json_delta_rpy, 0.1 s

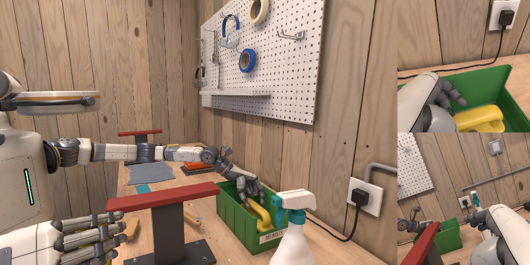R 450 -32 1126, -12 91 -41, 90 27 35, 96, tips 15 -12 123, 21 106 124, 4 106 125, -13 107 122, -28 104 102. L 639 428 971, 45 -41 -79, -67 -74 -1, 24, tips 15 -20 124, 15 -74 125, 7 -44 73, -10 -41 63, -21 -40 57. Camera 745 -219 1342, -42 88 -20, 90 43 -2

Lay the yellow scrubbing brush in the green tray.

{"left": {"position": {"x": 0.1, "y": 0.0, "z": 13.9}}}
